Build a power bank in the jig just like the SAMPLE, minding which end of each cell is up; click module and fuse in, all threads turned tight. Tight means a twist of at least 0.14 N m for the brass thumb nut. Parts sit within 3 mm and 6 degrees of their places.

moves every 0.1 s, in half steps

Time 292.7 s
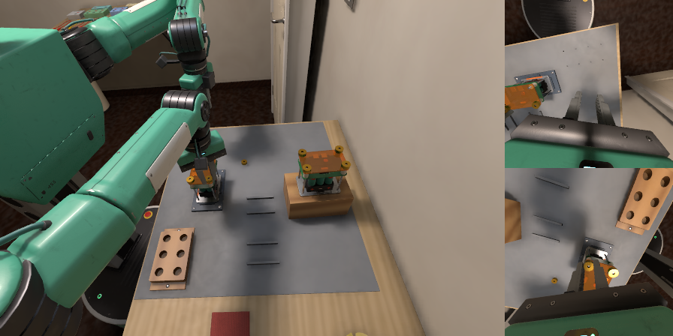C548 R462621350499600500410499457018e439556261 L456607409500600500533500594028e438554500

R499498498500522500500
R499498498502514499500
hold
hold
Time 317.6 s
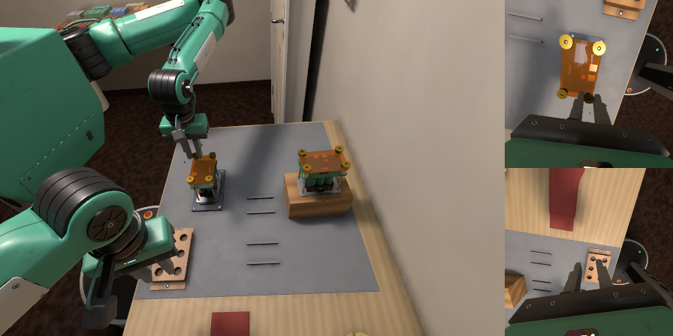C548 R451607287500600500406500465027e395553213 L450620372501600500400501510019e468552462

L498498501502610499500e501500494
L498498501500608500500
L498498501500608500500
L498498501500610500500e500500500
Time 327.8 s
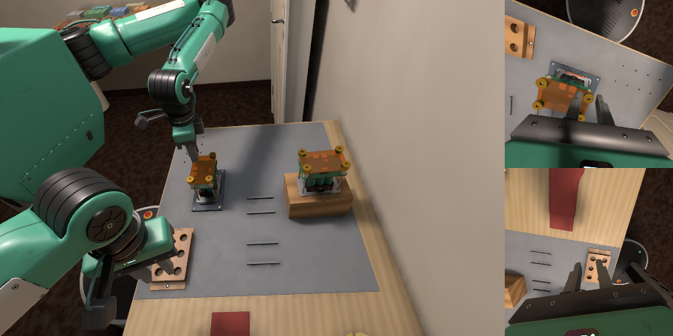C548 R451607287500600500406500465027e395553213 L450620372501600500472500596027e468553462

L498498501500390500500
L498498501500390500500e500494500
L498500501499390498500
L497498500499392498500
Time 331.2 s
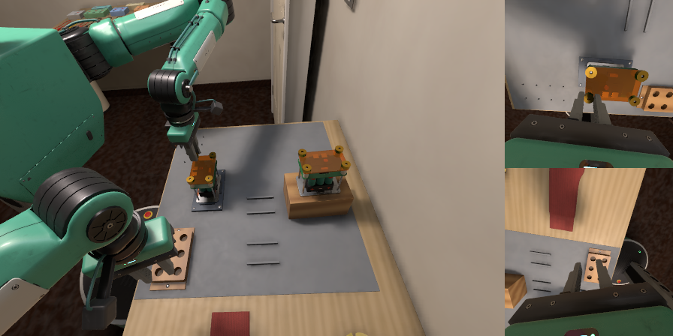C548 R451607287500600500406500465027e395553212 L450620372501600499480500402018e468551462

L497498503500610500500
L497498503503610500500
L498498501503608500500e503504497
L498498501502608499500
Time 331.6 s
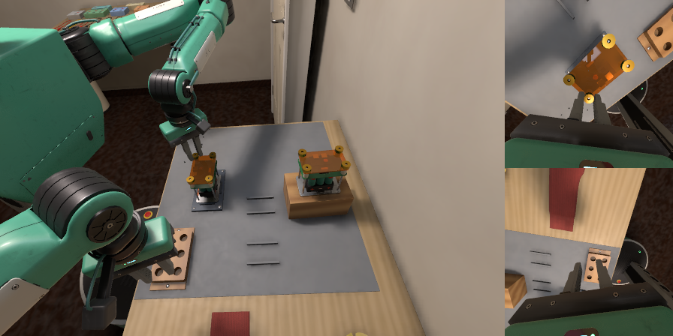C548 R451607287500600500406500465027e395553212 L450620372501600500414500449018e468551462

L497498503502610499500e502500499
L497498503502610499500
L497498503502610499500
L498498501500608500500e500502503
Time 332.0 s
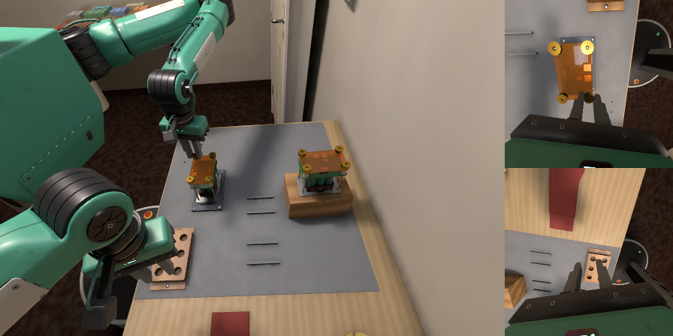C548 R451607287500600500406500465027e395552212 L450620372501600500405501530018e468552462

L498498501500608500500
L497498503502610499500
L498498501502610499500e501500502
L498498501502610499500
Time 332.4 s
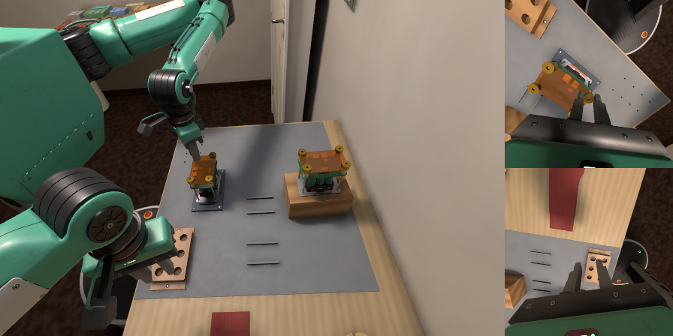C548 R451607287500600500406500465027e395553213 L450620372501600499458501591018e468552462

L498498501502608499500
L498498501500608500500e500500503
L498498501501610502500
L498498501502610499500
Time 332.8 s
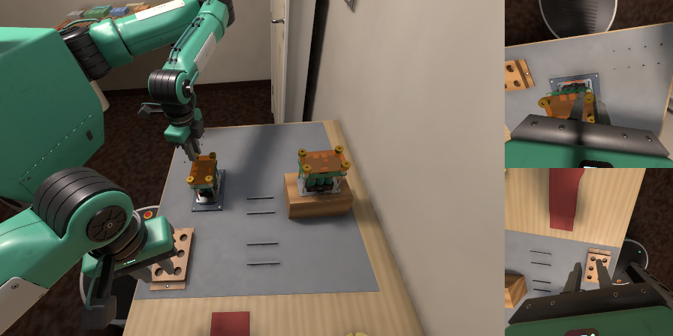C548 R451607287500600500406500465027e395552213 L450620372501600500539500592018e468553462

L498498501502608499500
L498498501500608500500e500500503
L498500501500610500500
L498500501500610500500
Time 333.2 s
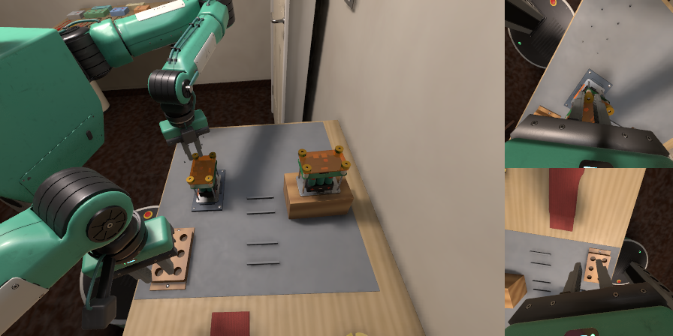C548 R451607287500600500406500465027e395553213 L450620372501600500594499533018e468553462

L498498501500602500500e500500503
L498498501500562500500
L498498501502522499500
hold
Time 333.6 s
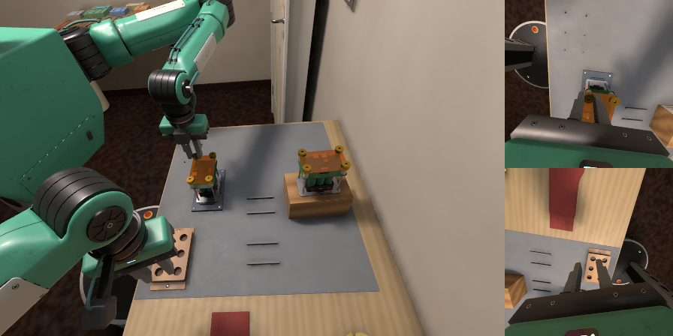C548 R451607287500600500406500465027e395553213 L450620372501600500600499495018e469553462

hold
L498498501500454500510
L498498501499408498509
L498498501499392498500e500498503
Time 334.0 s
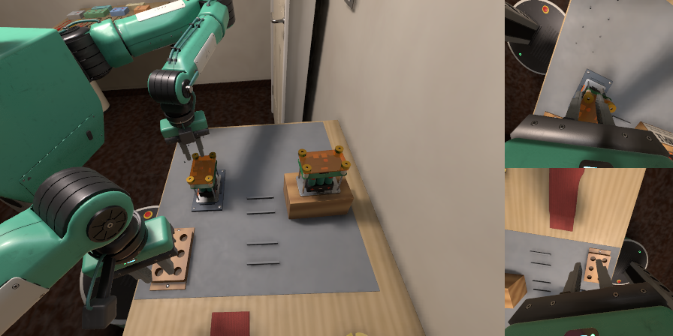C548 R451607287500600500406500465027e395553213 L450620372501600500592499539027e469553462

L497500500498390501500
L497500500498390501500
L498498501500392500500e500496497
L498498501500392500500
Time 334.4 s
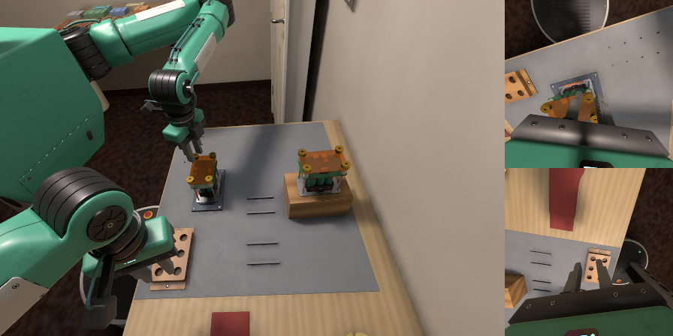C548 R451607287500600500406500465027e395553213 L450620372501600500533500594027e468553462

L498498501499390498500
L498500501500390500500e500496500
L498498501500392500500
L497498500500392500500
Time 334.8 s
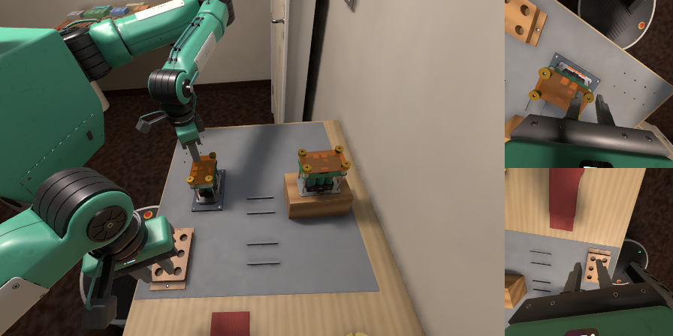C548 R451607287500600500406500465027e395553213 L450620372501600500453501588027e468552462

L497500500500392500500
L498500501500390500500e501496494
L498498501500390500500
L498498501500392500500
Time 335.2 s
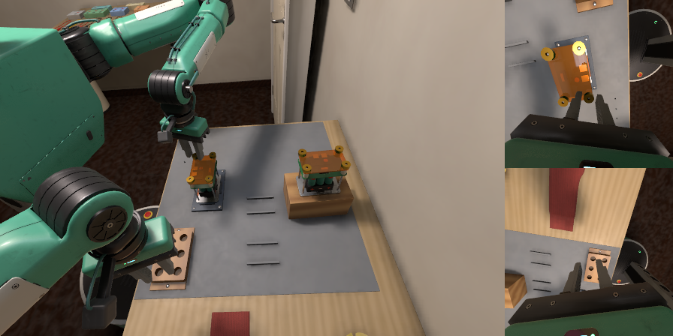C548 R451607287500600500406500465027e395553213 L450620372501600500403501524027e468552462

L498500501500392500500e500498497
L498500501499390498500
L498498501499390498500
L498498501498392501500e499496498
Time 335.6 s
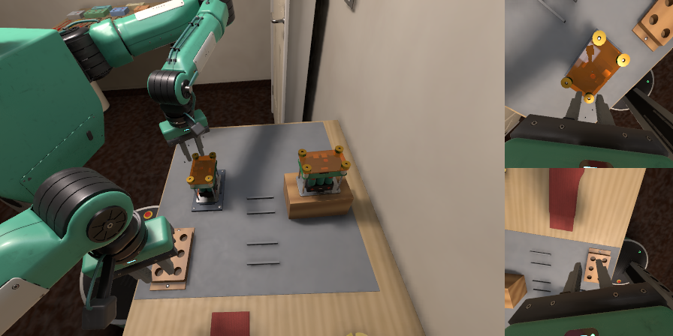C548 R451607287500600500406500465027e395553213 L450620372501600500417501444027e468552462

L498498501498392501500
L497498500499390498500
L497498500499390498500
L497498500498390501500e500496503
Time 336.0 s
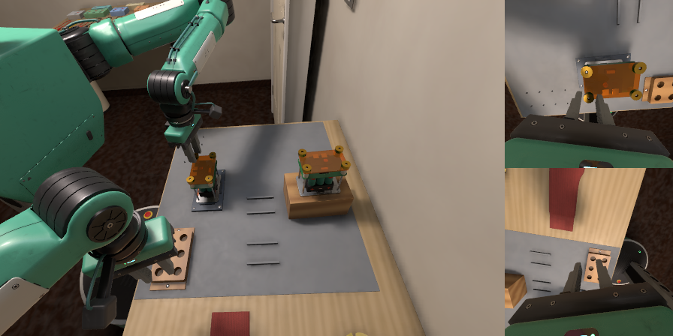C548 R451607287500600500406500465027e395553213 L450620372501600500486500401027e468551462

L498498501498392501500
L498498501500392500500
L498500501500392500500e500498497
L498500501499390498500
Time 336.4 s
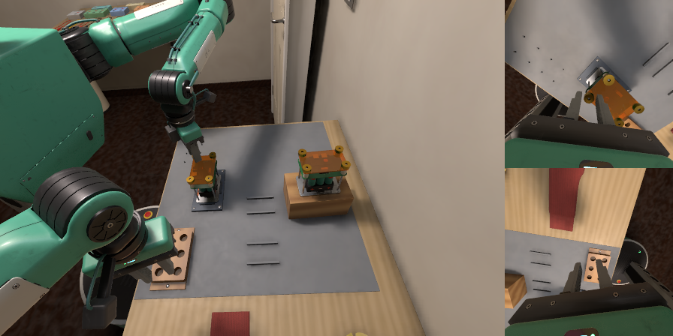C548 R451607287500600500406500465027e395553213 L450620372501600500563499423027e468550462

L498498501499398498500
L497498503500438500500
L498498501500478500500
hold
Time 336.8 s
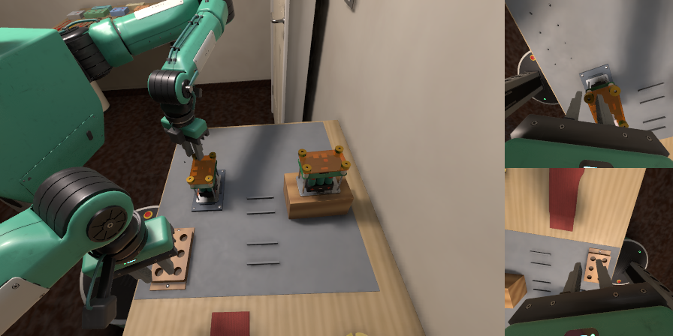C548 R451607287500600500406500465027e395553213 L450620372501600500588499452027e468550462

L497500500500500500473
hold
hold
L498498501
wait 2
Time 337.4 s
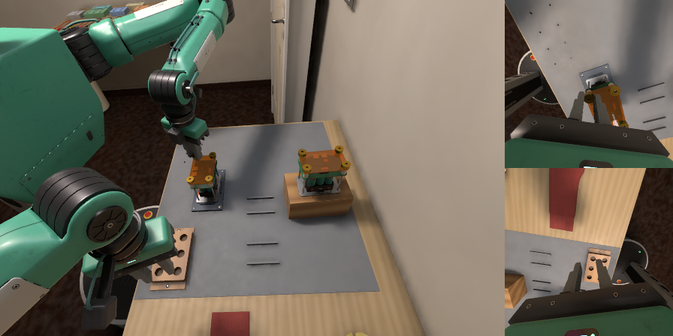C548 R451607287500600500406500465027e395553213 L450620372501600500588499452018e468550461

L498498501500546500500e500498500
L498498501500594500500
L498498501500608500500e500498503
L498498501500608500500
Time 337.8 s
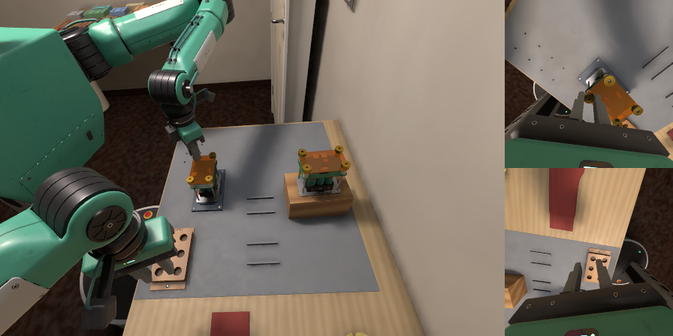C548 R451607287500600500406500465027e395553213 L450620372501600500550499413018e468550462

L497498503500610500500
L496498501500606500500
L497498503502580499500e501500494
L498498501502552499500
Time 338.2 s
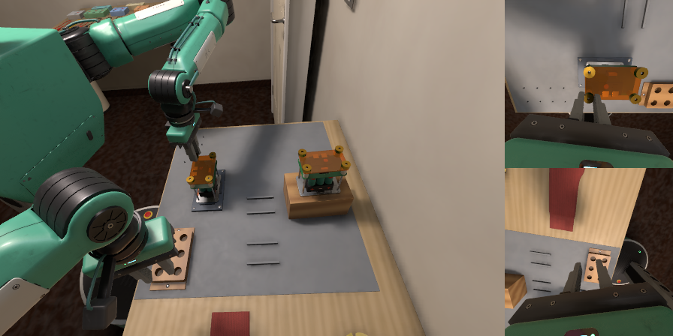C548 R451607287500600500406500465027e395553212 L450620372501600499479500402018e468551462

L498498501500540500500
L498498501500484500500
hold
L498498501
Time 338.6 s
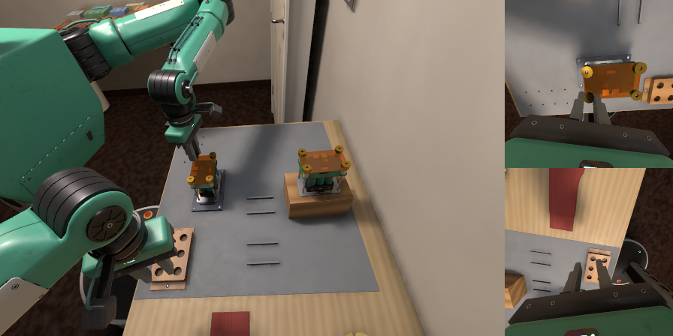C548 R451607287500600500406500465027e395553213 L450620372501600500477500403018e468551462

hold
hold
L498498501500542500500
L498498501500584500500e500500503
L498498501500600500500
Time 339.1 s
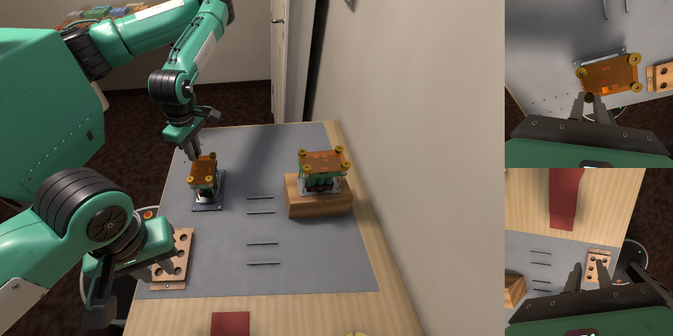C548 R451607287500600500406500465027e395553213 L450620372501600499449500414018e468551462

L497498500502602499500
L497498500502602499500e502498496
L497498500500600500500
L497498500500584500500
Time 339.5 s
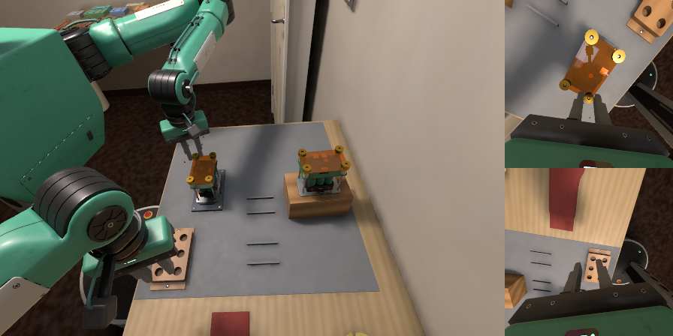C548 R451607287500600500406500465027e395553213 L450620372501600499404501472020e468551462

L497498500502566499500
L496498501502548499500
L497500503500534500500
L498500501500522500500
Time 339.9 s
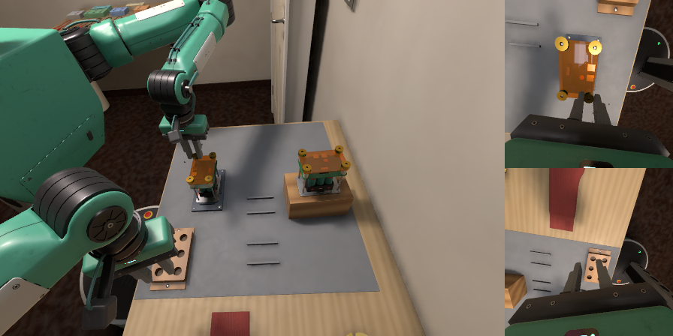C548 R451607287500600500406500465027e395553213 L450620372502600500401502510018e468552462

L497500500500514500500
hold
hold
L497498500500502500510
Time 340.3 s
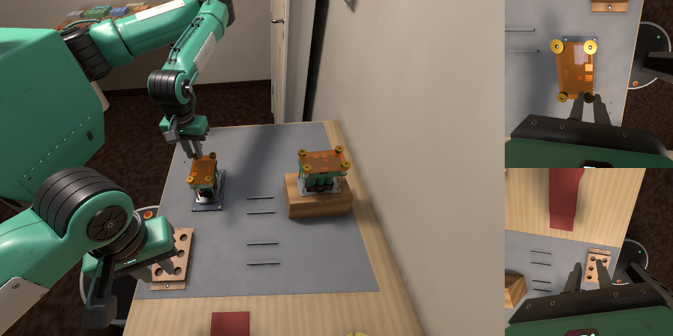C548 R451607287500600500406500465027e395553213 L450620372502600500401502516018e468552462

L497498500500502500509
hold
hold
L498496501500498500500
